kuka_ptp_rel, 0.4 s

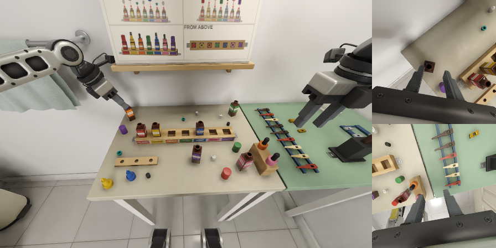R joints 102 75 -81 119 -77 106 -134, 350 -319 172, 0 0 -100, 0 -100 0, 42. L joints 91 56 -87 90 97 -73 -16, 533 253 102, 24 -29 -92, -76 -65 1, 42. Torso joints 368. Base. Head 0 45. Camera 122 0 394, 71 0 -71, 0 -100 0

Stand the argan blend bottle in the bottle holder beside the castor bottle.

R: PTP_REL {A1 -0.09, A2 0.01, A3 -0.27, A4 -0.01, A5 -0.18, A6 -0.26, A7 -0.09}
L: PTP_REL {A1 0.01, A2 -2.33, A3 -0.43, A4 -3.95, A5 -0.14, A6 -1.35, A7 -1.45}
SET_torso({t1 1.4})
